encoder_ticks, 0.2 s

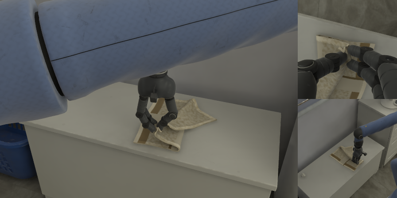R joints 106 53 -119 119 -72 0 54, 641 -324 541, 0 0 -100, -17 98 0, 0, tips 0 -12 175, 15 10 177, -15 10 177. Torso joints 347. Camera -102 -590 1120, 79 31 -53, 36 -93 0
3258,2651,694,3406,1230,2053,2663,0,0,-12,175,15,10,177,-15,10,177,347

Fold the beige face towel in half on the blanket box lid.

3300,2663,694,3393,1206,2094,2638,0,0,-3,171,15,4,174,-15,3,175,346
